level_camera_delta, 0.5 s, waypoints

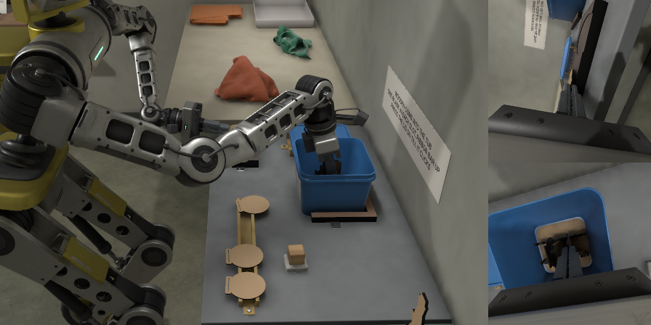R 198 632 968, 27 96 2, 2 2 -100, 1. L -51 682 1271, 98 13 -12, -13 99 2, 1. Base. Camera 716, 0 53 85, 100 0 0

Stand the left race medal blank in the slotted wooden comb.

R500500500500501500515 L500500500499500501499 B500500500
